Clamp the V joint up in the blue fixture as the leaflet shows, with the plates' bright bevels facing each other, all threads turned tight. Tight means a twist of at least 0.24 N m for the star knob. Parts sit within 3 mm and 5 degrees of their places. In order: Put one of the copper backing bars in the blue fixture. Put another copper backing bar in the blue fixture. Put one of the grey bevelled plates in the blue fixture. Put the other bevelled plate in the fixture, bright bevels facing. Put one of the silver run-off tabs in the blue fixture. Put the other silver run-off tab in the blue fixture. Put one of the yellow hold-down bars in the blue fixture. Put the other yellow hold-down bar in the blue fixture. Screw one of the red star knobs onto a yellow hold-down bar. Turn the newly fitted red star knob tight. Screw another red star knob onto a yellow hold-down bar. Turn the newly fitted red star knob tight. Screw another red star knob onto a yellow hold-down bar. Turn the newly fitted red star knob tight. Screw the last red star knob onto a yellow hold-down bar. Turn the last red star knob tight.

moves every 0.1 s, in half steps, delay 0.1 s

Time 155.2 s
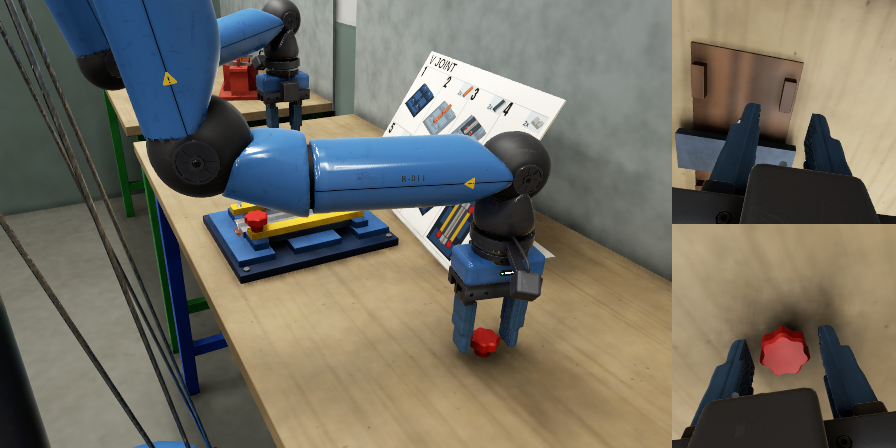C528 R549615380500600500598500521052e470547369 L476594515500600500411500455037e412545468

hold
R500500500500500500460
R500500500500500500460
R500500500500500500460
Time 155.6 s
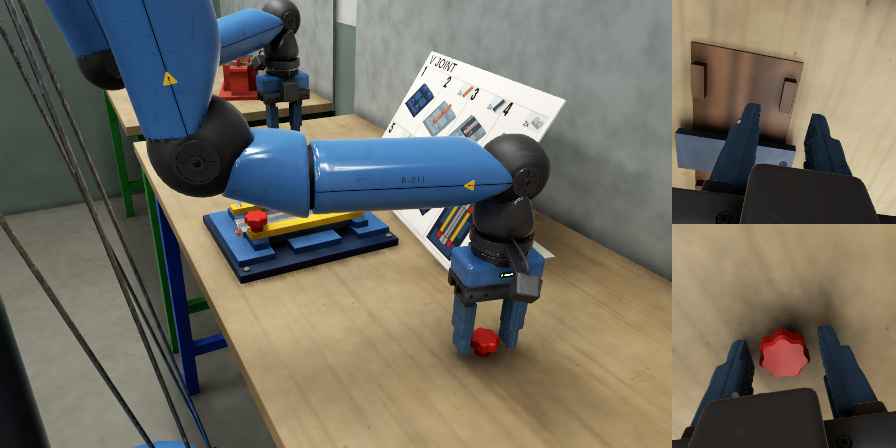C528 R549616380501600500598500521050e470547369 L476594515500600500411500455037e412545468

R500498500500500500460
R500498500500500500490
R500500500500500500490
R498500500500500500490
hold
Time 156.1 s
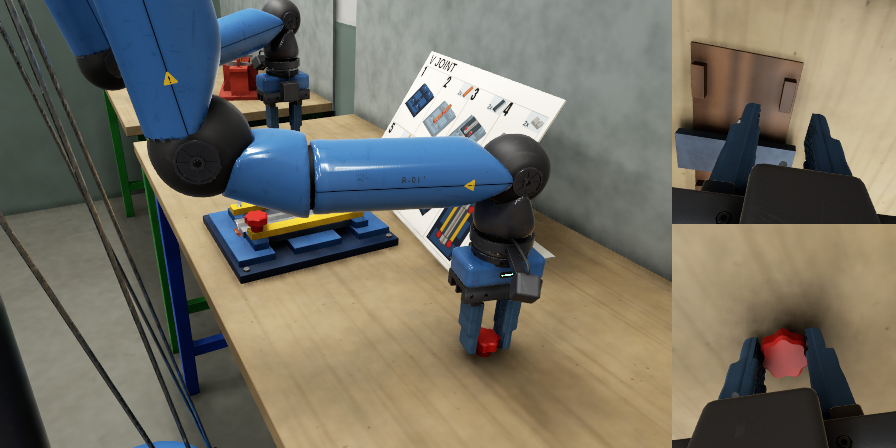C528 R549616381501600500598500521034e470547369 L476594515500600500411500455037e412545468

hold
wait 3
R500488500
R500476500
R497462505500496500500
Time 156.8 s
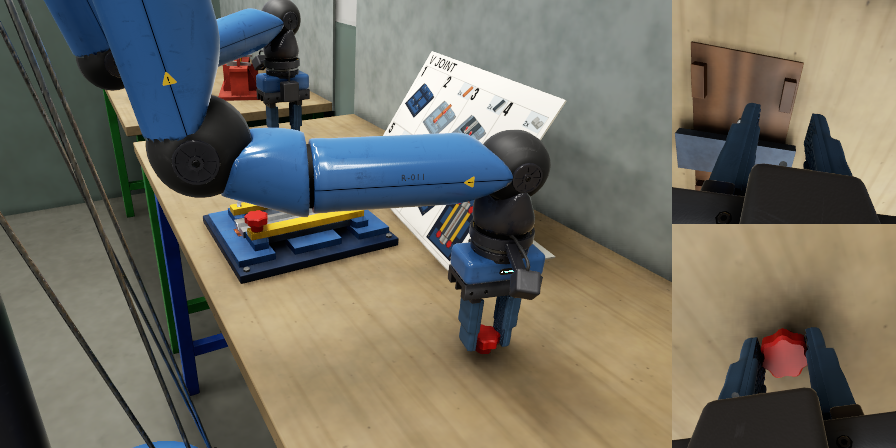C528 R549613381501600500598499521034e470547369 L476594515500600500411500455037e412545468

R493450514500490502500
R481448533500474502500
R470456556500458500500
R461468577500442500500
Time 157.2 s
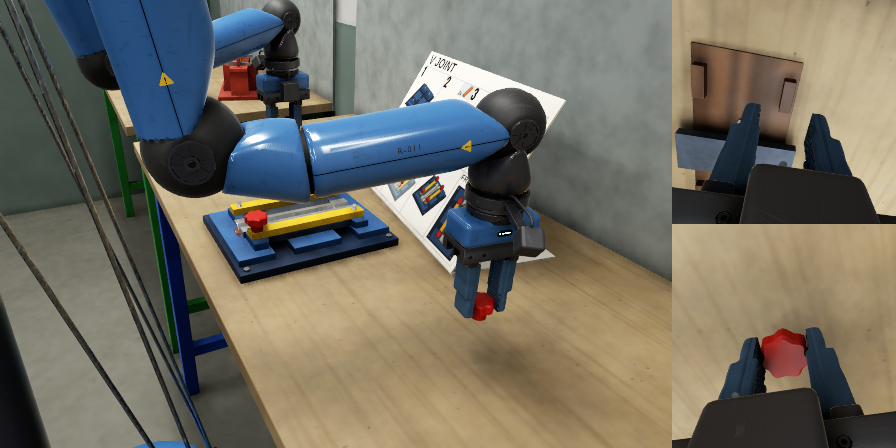C528 R545603388500600500592500540034e467548370 L476594515500600500411500455037e412545468

R452476592500432500500
R449480598500428500500
R449482598500426502500
R449482598500424502500
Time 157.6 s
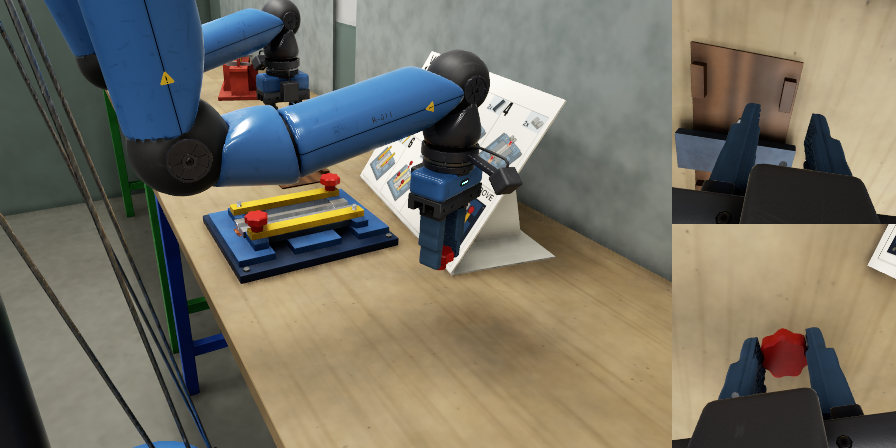C528 R535598409500600499558501582034e465548372 L475594515500600500411500455037e412545468

R449480598502424501500
R449480598502426501500
R450482600502426500500
R450486600500424500500
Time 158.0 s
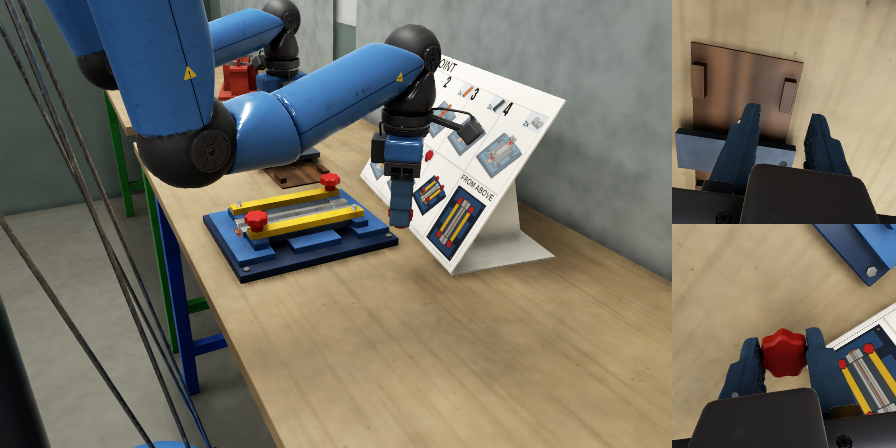C528 R523594431501600500503500600034e466547377 L476594515500600500411500455037e412545468

R450490600500426502500
R453498595500430502500
R457506586502436501500
R466518564502452501500
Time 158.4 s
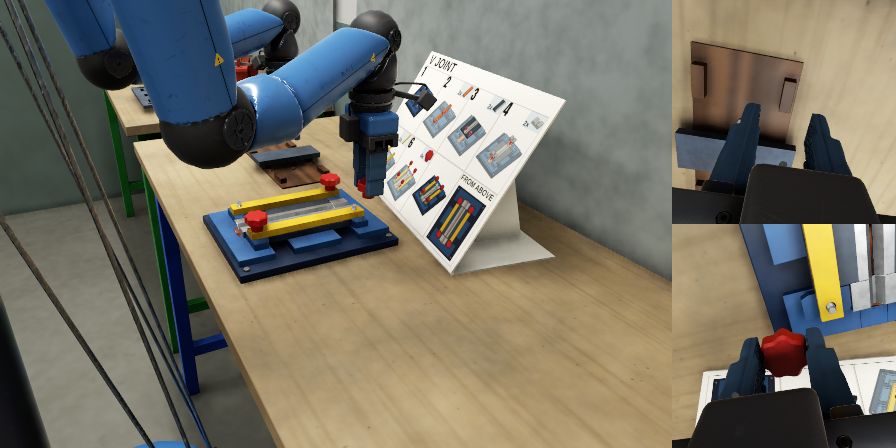C528 R513593452500600500451500587034e469545386 L476594515500600500411500455037e412545468

R479528542502468500500
R491528521500484500500
R497522505
R500512500
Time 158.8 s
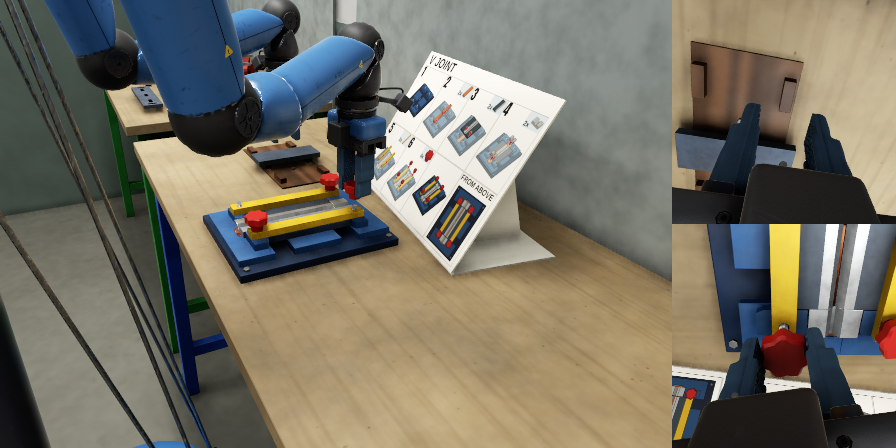C528 R510599458500600500439500579034e470545390 L476594515500600500411500455037e412545468

hold
hold
hold
R500502500
R500506498
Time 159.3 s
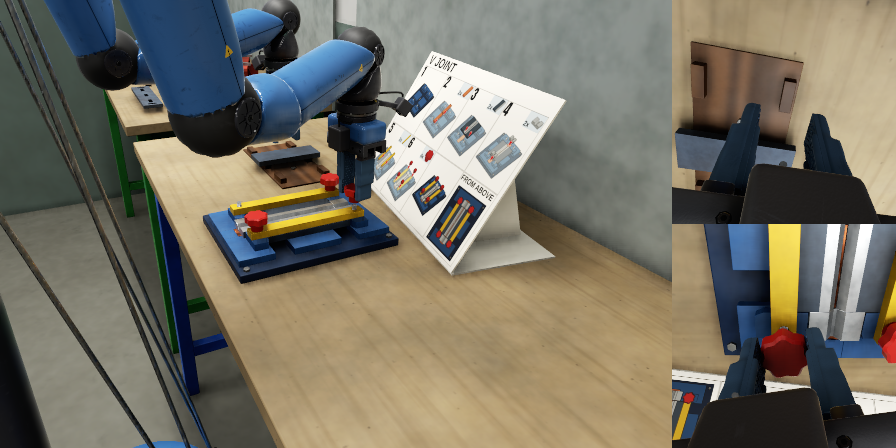C528 R510600458500600500439500579034e470545389 L476594515500600500411500455037e412545468

R500510498
R500512500502500500500
R500510500
R500506500
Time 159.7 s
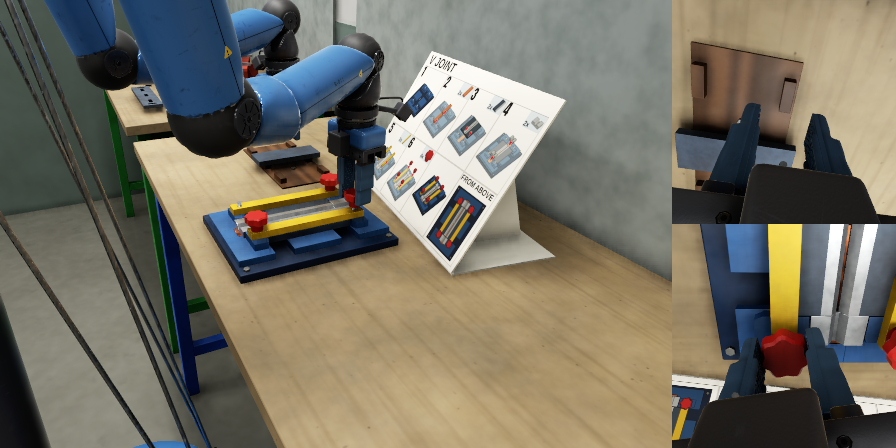C528 R510602458500600501439500579034e469545389 L476594515500600500411500455037e412545468

R500502500
hold
hold
R500500500500548500500
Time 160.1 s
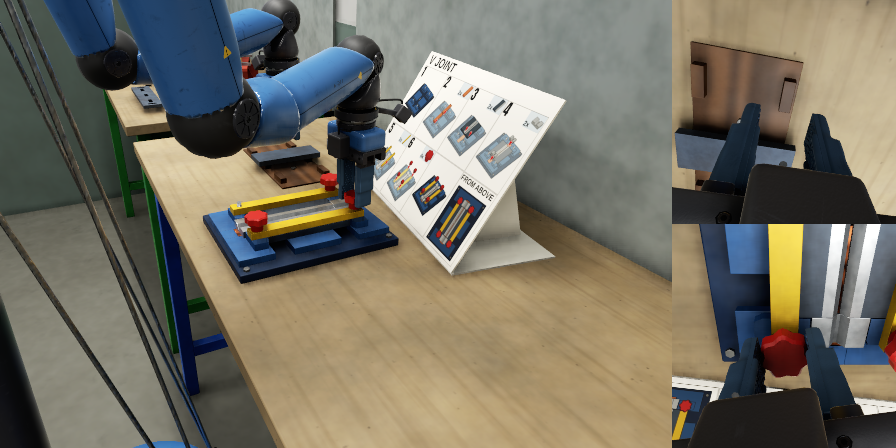C528 R510602458500600500439500579034e469545389 L475594515500600500411500455037e412545468

R500502500500596500500
R500502500500610500500
R500502500500612500500
R500502500500614500500
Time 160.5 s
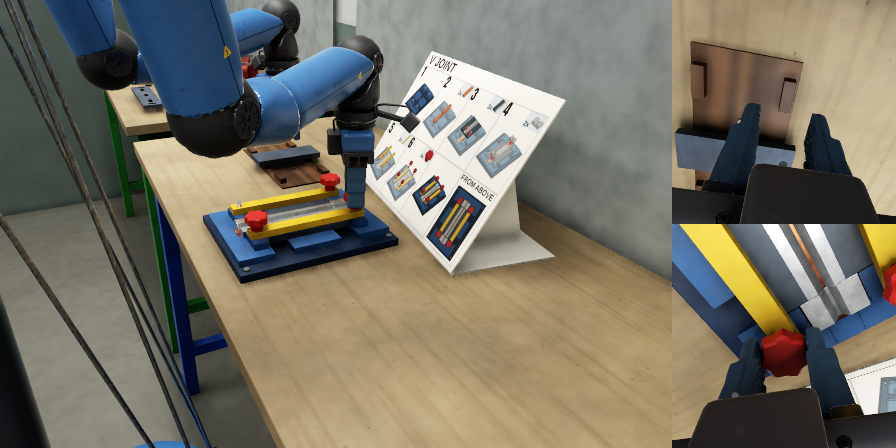C528 R510602458500600500513500599034e469545389 L475594515500600500411500455037e412545468

R500502500500614500500
R500502500500612500500
R500502500500612500500
R500502500500614500500
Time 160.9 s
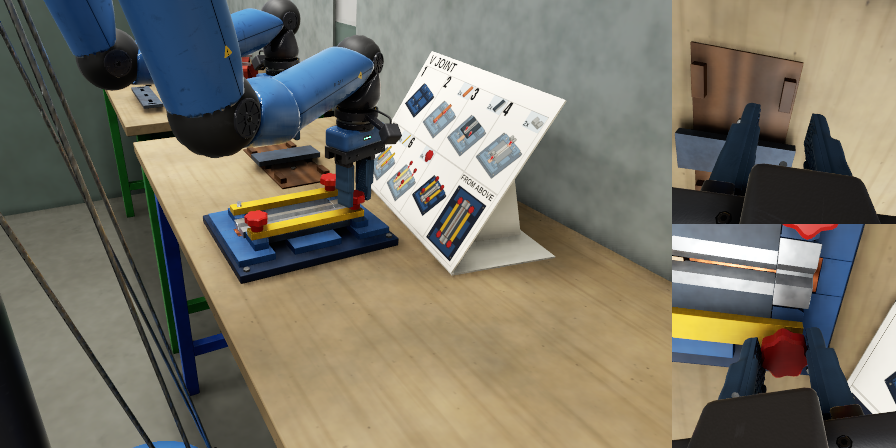C528 R510602458500600500578500563034e470545389 L475594515500600500411500455037e412545468

R500502500500614500500
R500502500500612500500
R500502500500612500500
R500502500500612500500
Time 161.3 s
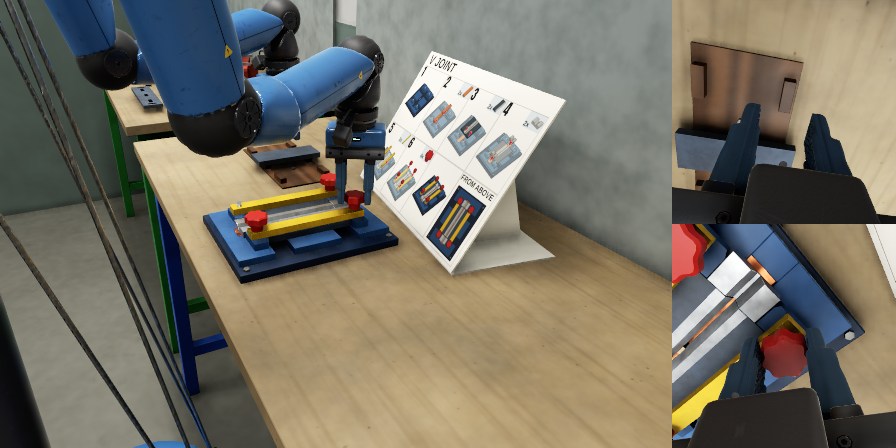C528 R510602458500600500595500470034e470545389 L476594515500600500411500455037e412545468

R500502500500612500500
R500502500500614500500
R500502500500614500500
R500502500500612500500
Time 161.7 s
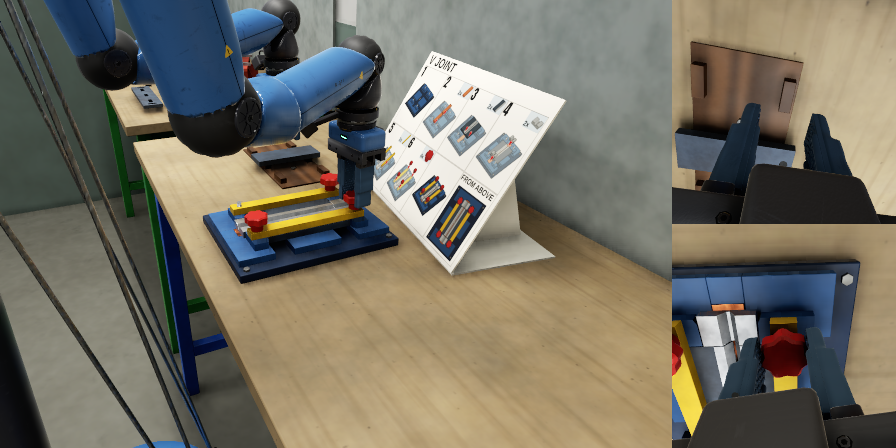C528 R510602458500600500549500413034e470545389 L475594515500600500411500455037e412545468

R500502500500612500500
R498502500500612500500
R498502500500614500500
R498502500500614500500
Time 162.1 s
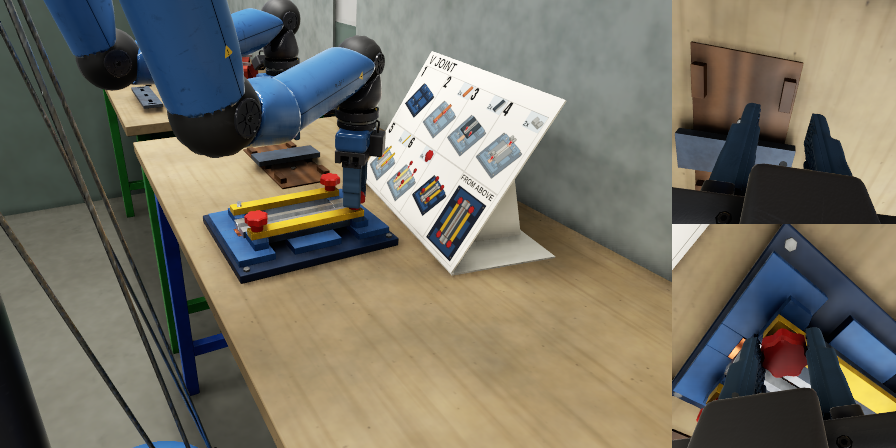C528 R510602458500600500455500411034e470545389 L476594515500600500411500455037e412545468

R500502500500612500500
R500502500500612500500
R500502500500614500500
R500502500500612500500
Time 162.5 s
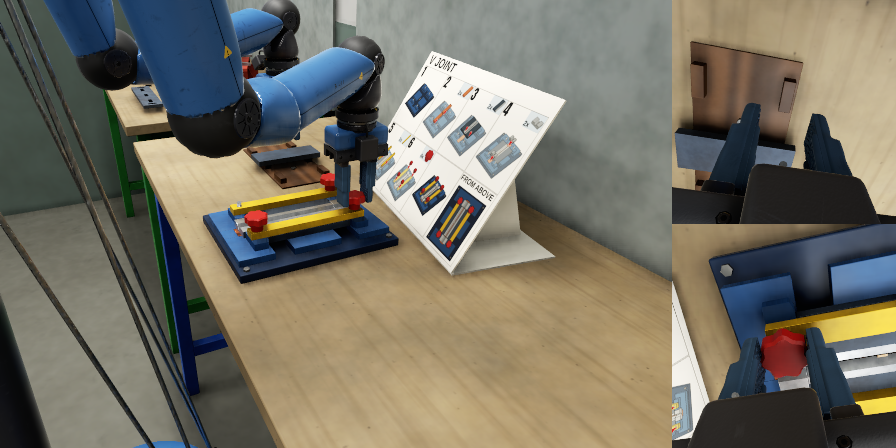C528 R510602458500600500403500477034e470545389 L475594515500600500411500455037e412545468

R500502500500606500510
R500502500500570500500
R500502500500528500500
hold
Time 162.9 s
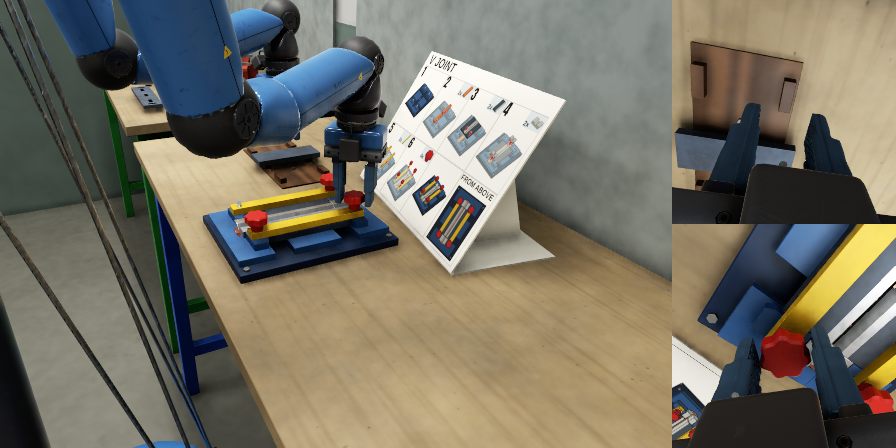C528 R510603458500600500404500529044e469545389 L476594515500600500411500455037e412545468

R500498500500502500500
hold
hold
hold
hold
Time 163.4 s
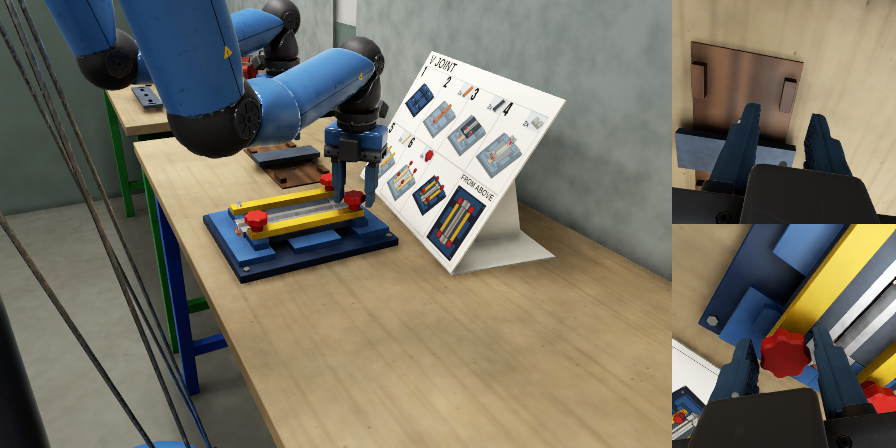C528 R510603458500600500405500530044e470545389 L476594515500600500411500455037e412545468

R498500500500450500500
R498500500500400500500
R500500500500386500500
R500500500500384500500
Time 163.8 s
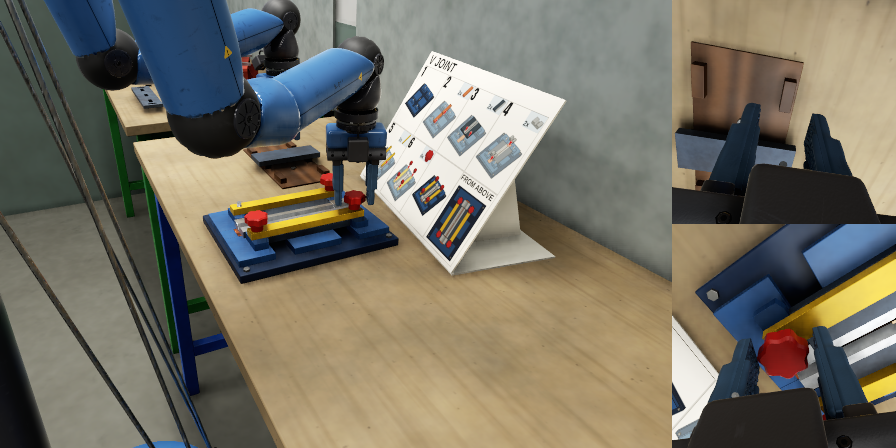C528 R510603458500600500402500482044e469545389 L476594515500600500411500455037e412545468

R500498500500384500500
R500498500500384500500
R500500500500384500500
R500500498500384500500
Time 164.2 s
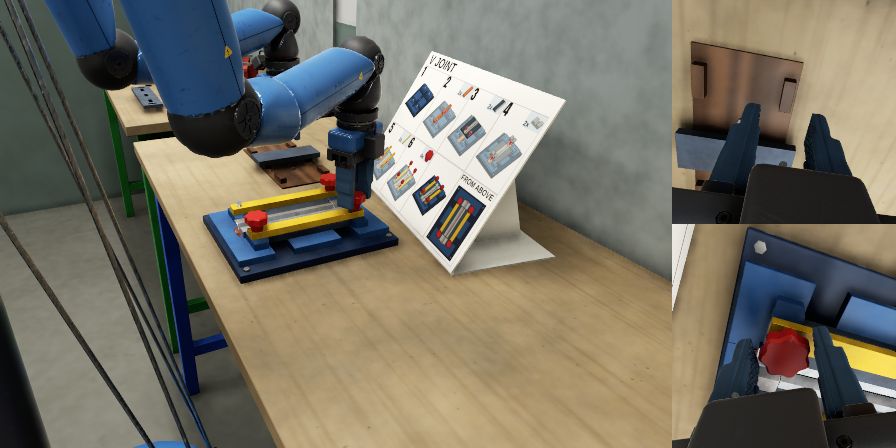C528 R510603458500600500462500407044e470545389 L476594515500600500411500455037e412545468

R500500498500384500500
R500500500500386500500
R500498500500386500500
R500498500500384500500
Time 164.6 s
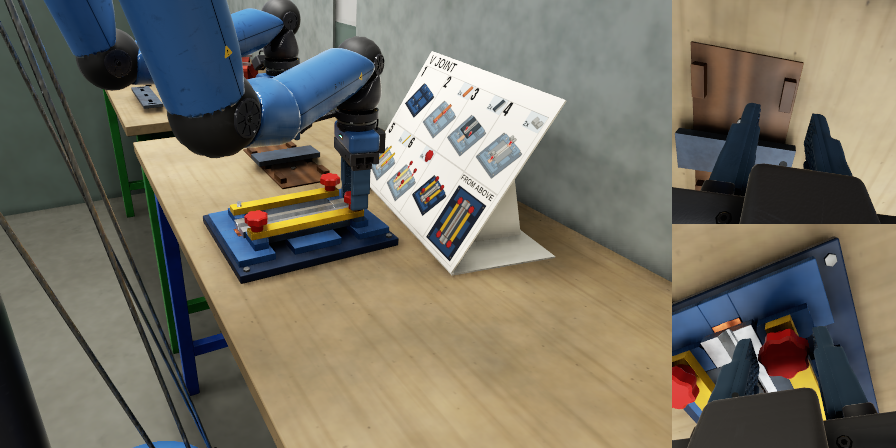C528 R510602458500600500548500412044e470545389 L476594515500600500411500455037e412545468

R500500500500384500500
R500500500500384500500
R500498500500384500500
R500498500500384500500
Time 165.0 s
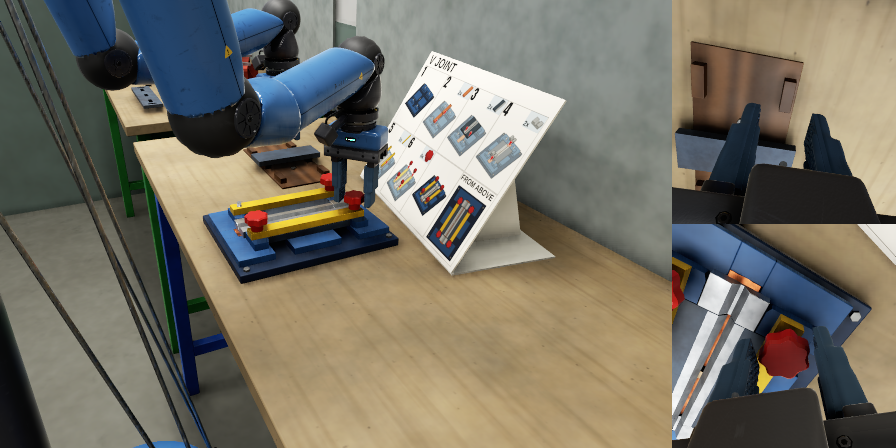C528 R510602458500600500598500482044e470545389 L476594515500600500411500455037e412545468

R500500500500384500500
R500500500500384500500
R500500500500384500500
R500500498500384500500
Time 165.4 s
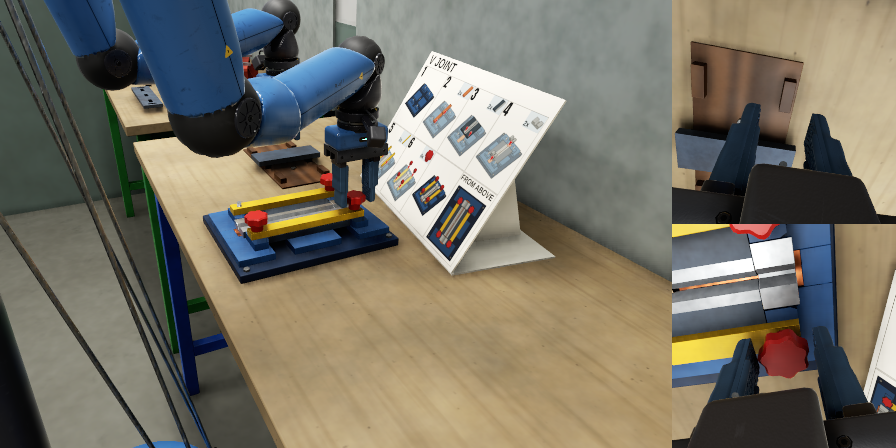C528 R510602458500600500576500566044e470545389 L476594515500600500411500455037e412545468

R500498498500384500500
R500498500502392500460
R498500500502430500460
R498500500500472500460
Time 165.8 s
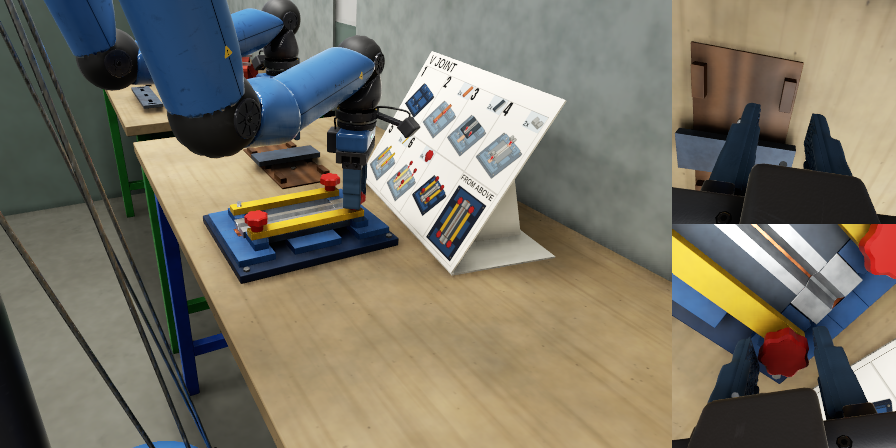C528 R510602458500600500511500599036e469545389 L476594515500600500411500455037e412545468

R500500500500492500464
hold
hold
hold
hold
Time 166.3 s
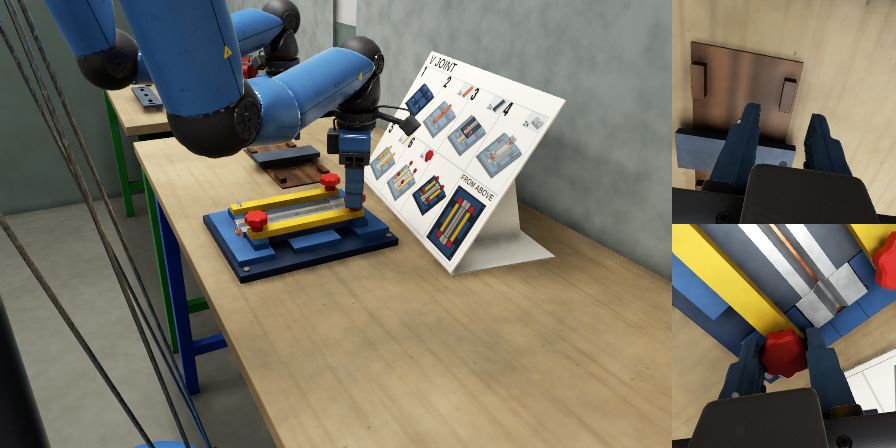C528 R510602458500600500508500600034e469545389 L476594515500600500411500455037e412545468

R500500500500550500500
R500500500500600500500
R500500500500614500500
R500500500500616500500
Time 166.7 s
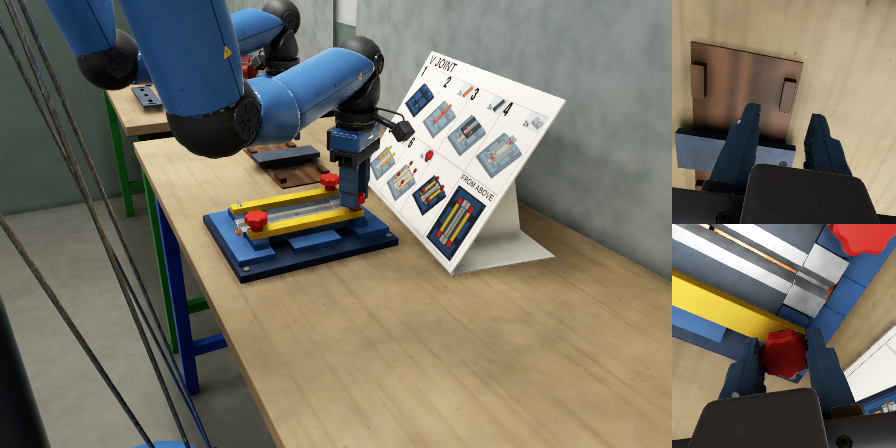C528 R510602458500600500562500578034e469545389 L476594515500600500411500455037e412545468

R500500500498616500500
R500500500498616500500
R500500500500616500500
R500500500500616500500
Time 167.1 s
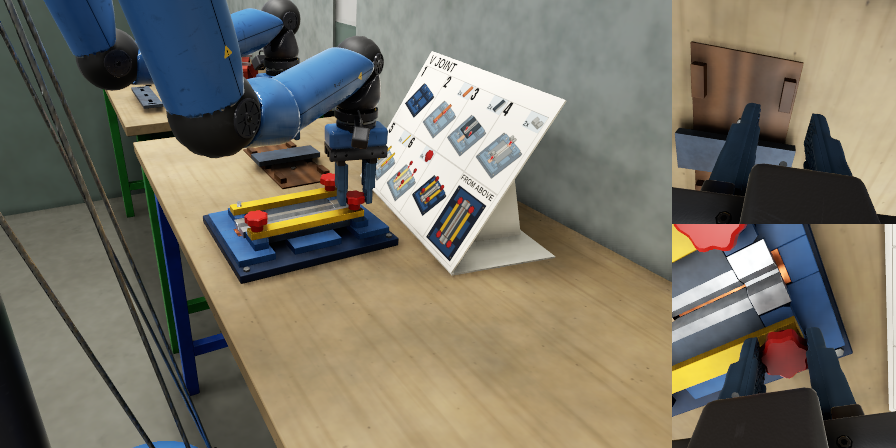C528 R510603458500600500600500500034e469545389 L476594515500600500411500455037e412545468

R500500500500616500500
R500500500500616500500
R500500500500616500500
R500500500500616500500
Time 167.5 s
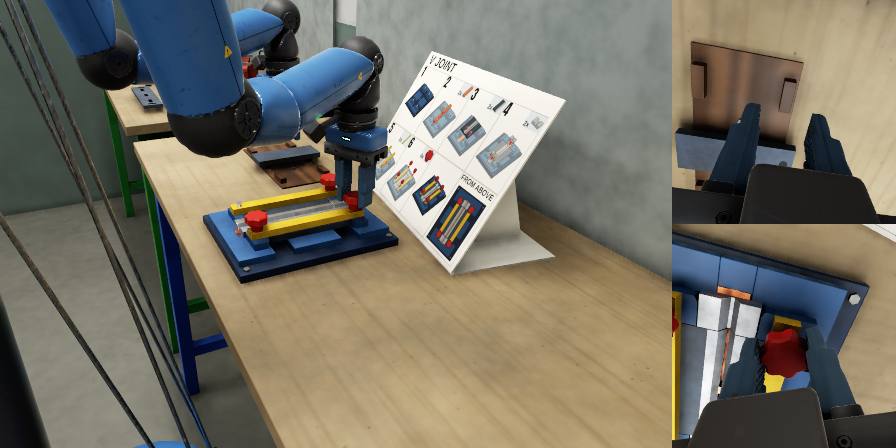C528 R510603458500600500571500430034e470545389 L476594515500600500411500455037e412545468

R500500500500616502500
R500500500500616500500
R498500500500616500500
R498500500500616500500
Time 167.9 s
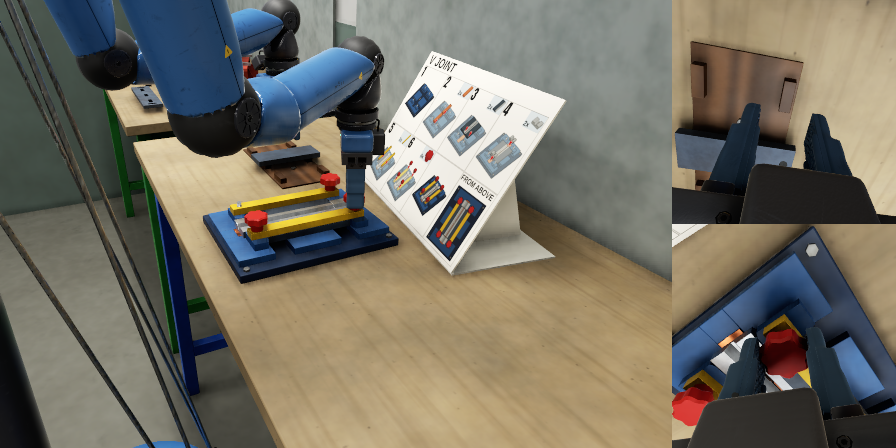C528 R510603458500600500479500402034e470545389 L476594515500600500411500455037e412545468

R498500500500614500500
R500500500500616500500
R500500500502616500500
R500500500502616500500
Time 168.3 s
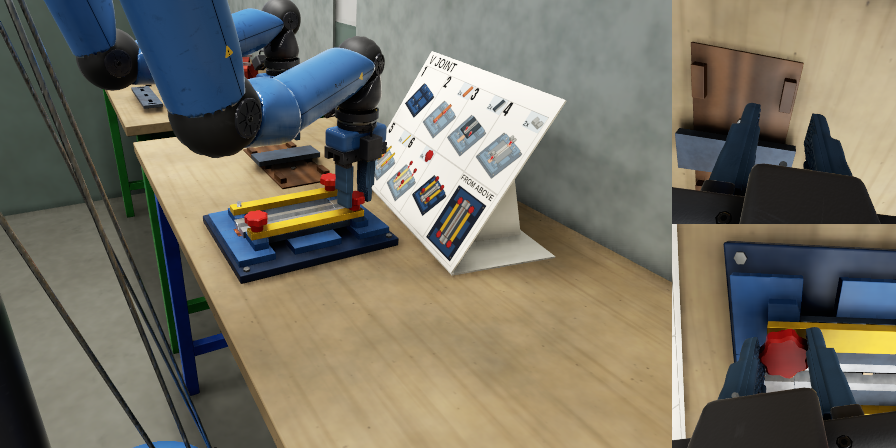C528 R510603458500600500411500454034e470545389 L476594515500600500411500455037e412545468

R500500500500616500500
R500500500500608500510
R500500500500570500500
R500500500500530500500
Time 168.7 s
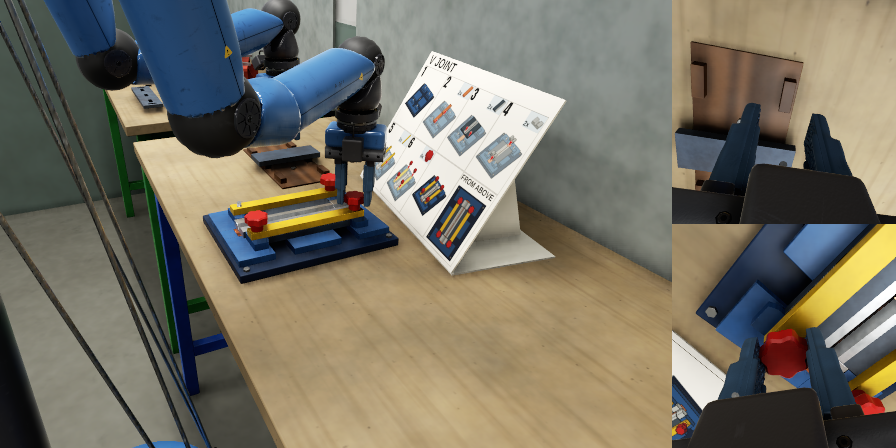C528 R510603458500600500404500526034e470545389 L476594515500600500411500455037e412545468

hold
hold
hold
hold
R498498500500454500500
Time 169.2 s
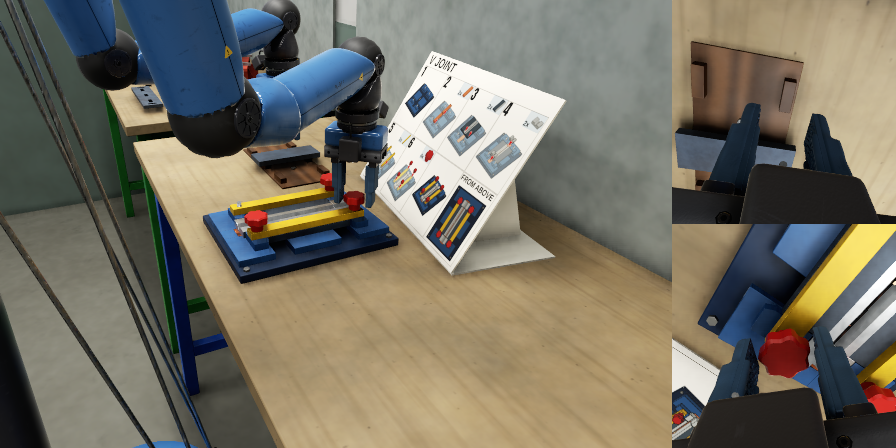C528 R510603458500600500405500530044e470545389 L476594515500600500411500455037e412545468

R498498500500408500500
R500500500502394500500
R500500500502394500500
R500500500500394500500
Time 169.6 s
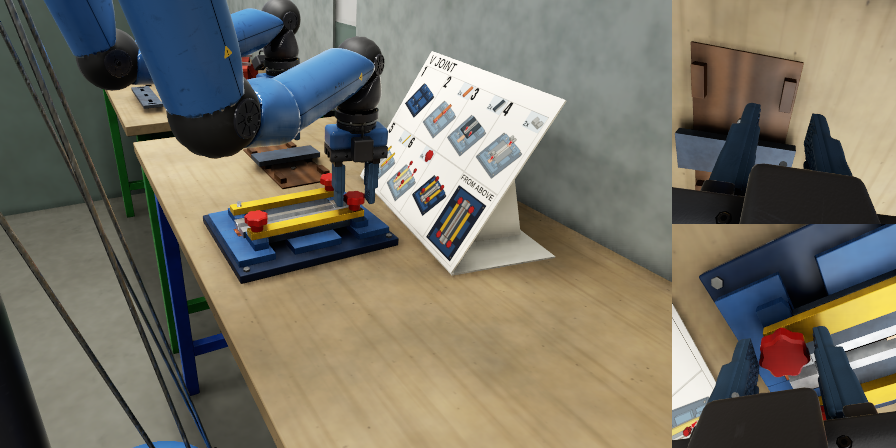C528 R510603458500600501410500456044e469545389 L476594515500600500411500455037e412545468

R500500500500394500500
R500500500500394500500
R500498498500394500500
R500498500500392500500
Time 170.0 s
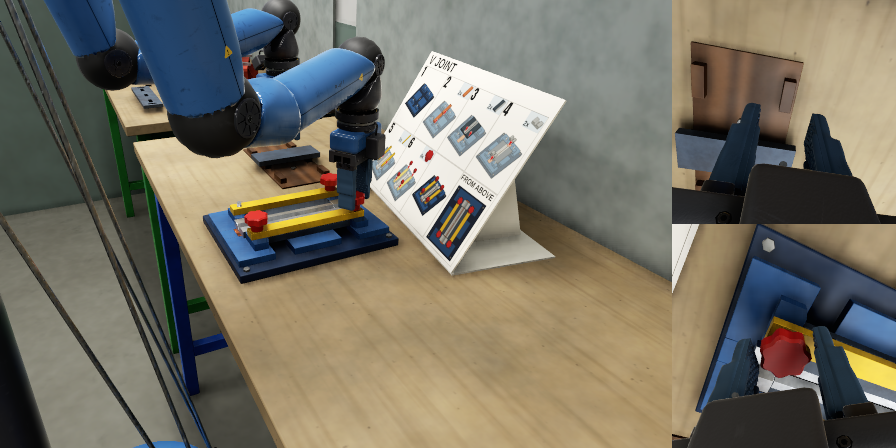C528 R510603458499600500461500408044e470545389 L476594515500600500411500455037e412545468

R500500500500392500500
R500500500500394500500
R500500500500394500500
R500500500500394500500
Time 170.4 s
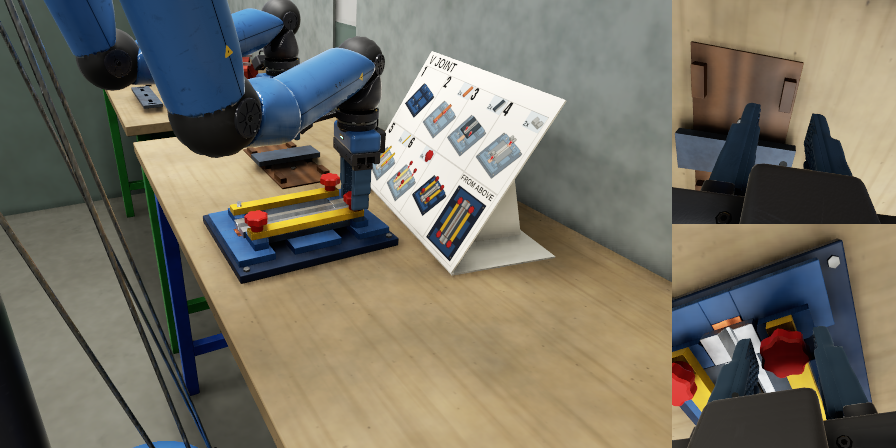C528 R510603458499600500550500413044e470545389 L476594515500600500411500455037e412545468

R500500498500394500500
R500498498500394500500
R500498500500394500500
R500500500500392500500
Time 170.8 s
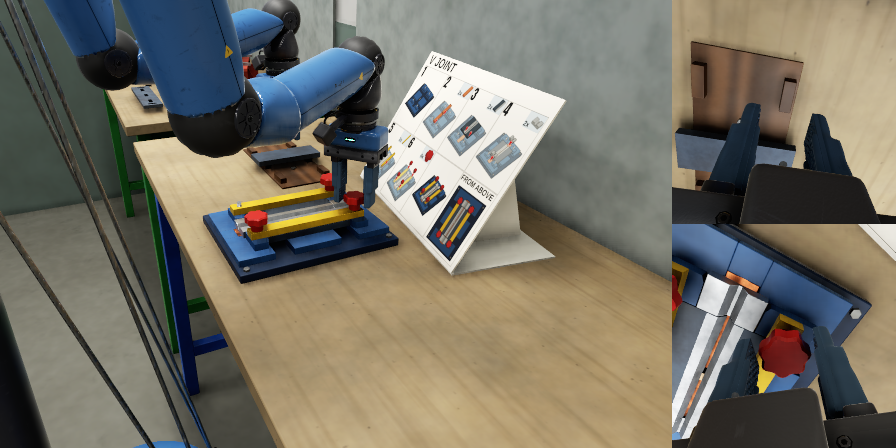C528 R510603458500600499597500477044e470545389 L476594515500600500411500455037e412545468

R500500500500392500500
R500500500500394500500
R500500500502394500500
R500500500502394500500
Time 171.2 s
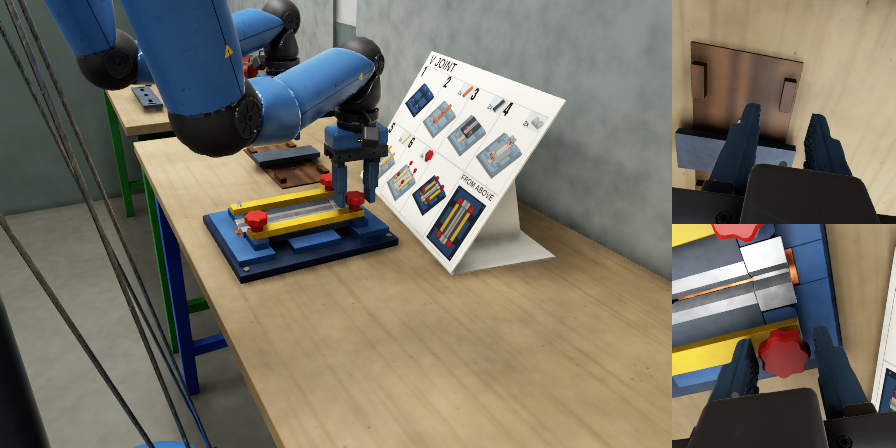C528 R510603458500600500588500547044e470545389 L476594515500600500411500455037e412545468

R500498500500394500500
R498498500500394500500
R498500500500400500460
R500500500500434498460
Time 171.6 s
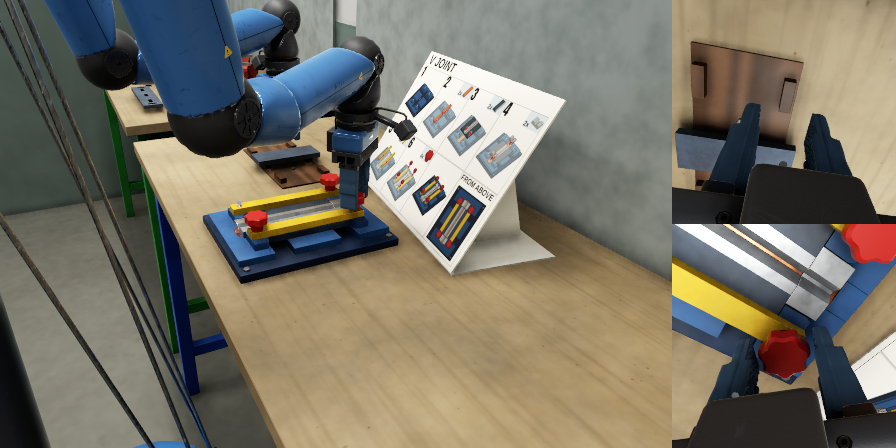C528 R510603458500600500526500596044e470545389 L476594515500600500411500455037e412545468

R500500500500472500460
R500500498500492500500
R500498500500500500465
hold
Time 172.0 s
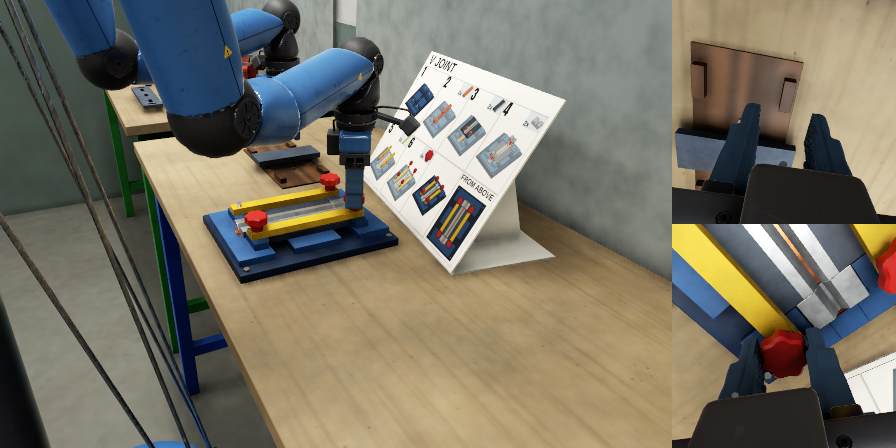C528 R510603458500600500505500600034e470545389 L476594515500600500411500455037e412545468

hold
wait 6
R500496500500544500500
R500498500500590500500
R500498500500606500500
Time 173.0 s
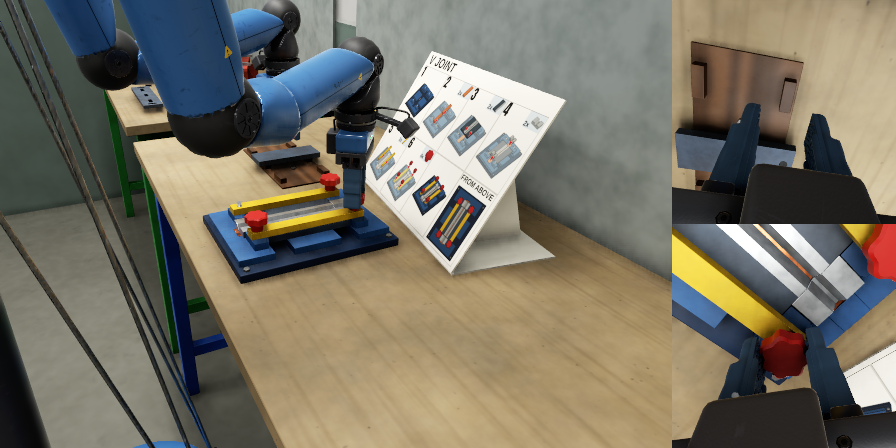C528 R510603458500600500538500592034e469545389 L476594515500600500411500455037e412545468

R500498500500606500500
R500498500500606500500
R500498500500608500500
R500498498500608500500
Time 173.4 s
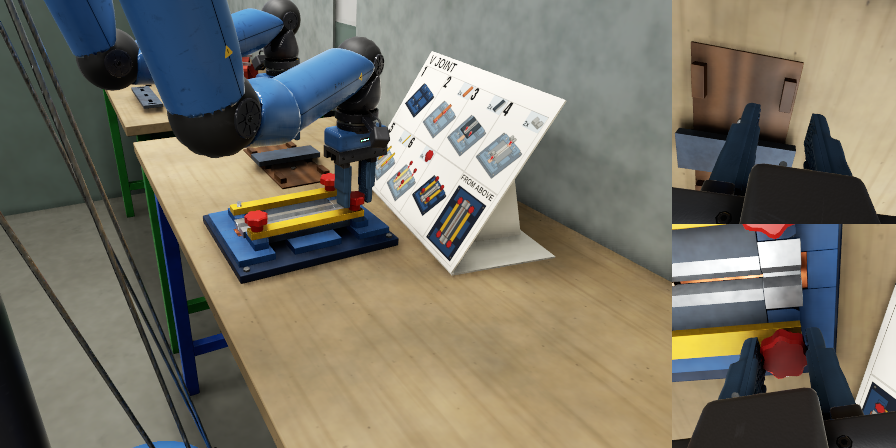C528 R510603458500600500590500544034e470545389 L476594515500600500411500455037e412545468

R500498498500606500500
R500498498500606500500
R500498498500608500500
R500498498500608500500
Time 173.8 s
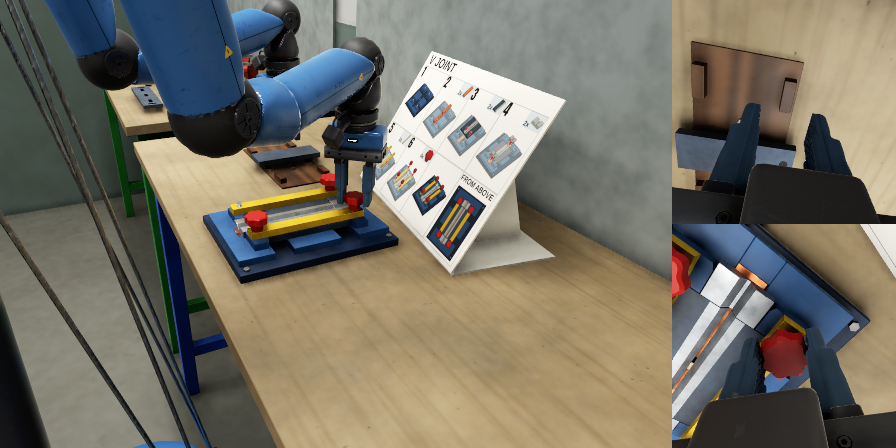C528 R510603458500600500589500455034e470545389 L476594515500600500411500455037e412545468

R500498498500606500500
R500498498500606500500
R498498499500608500500
R498498499500608500500
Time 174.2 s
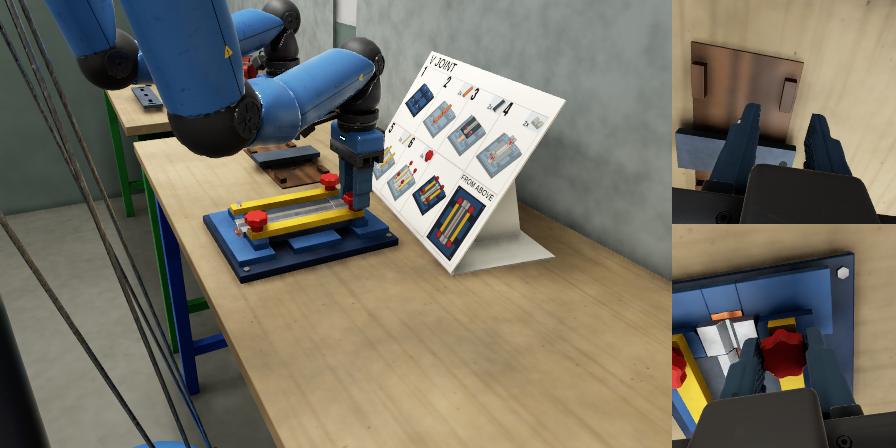C528 R510603458500600500528500404034e470545389 L476594515500600500411500455037e412545468

R498498500500606500500
R498498500500606500500
R498498500500606500500
R498498500500606500500
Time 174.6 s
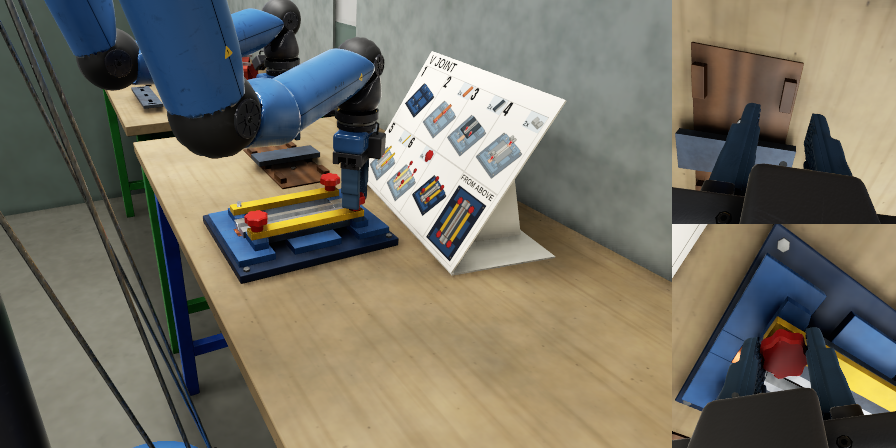C528 R510603458500600500449500414034e470545389 L476594515500600500411500455037e412545468

R498498500500606500500
R498498500500608500500
R498498500500608502500
R498498500500606502500
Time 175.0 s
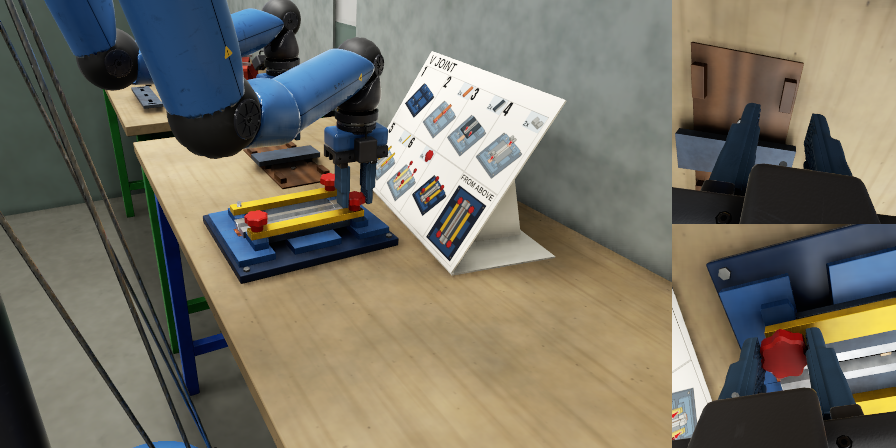C528 R510603458500600500405500469034e469545389 L476594515500600500411500455037e412545468

R500498500500600500510
R500498500500566500500
R500498500500528502500
hold
